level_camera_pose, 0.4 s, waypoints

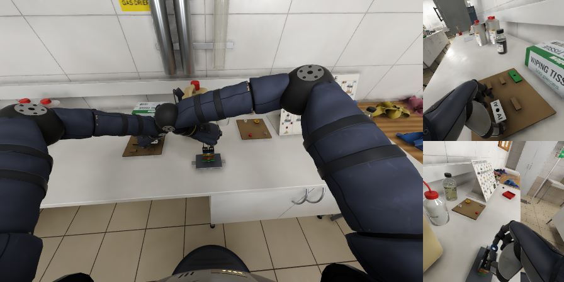R -12 402 390, -2 93 37, 100 0 7, 5, tips 17 32 106, 18 60 108, 6 44 65, -10 42 58, -22 41 53. L -310 535 501, -3 91 40, 100 0 8, 39, tips 15 -10 124, 15 -83 125, 7 -44 74, -10 -40 66, -21 -40 59. Base. Camera 568, 0 73 68, 100 0 0
R497601348498593537600500507005t500500500i500500500m500500500r500500500l500500500 L422634375497591540600500508039t500500500i500500500m500500500r500500500l500500500 B500500500

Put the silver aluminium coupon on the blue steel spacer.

R497603348498593537600500507000t500502498i501495497m500500501l501499501 L423636376497591540600500508032t500495500i500505500m500500499l500500499
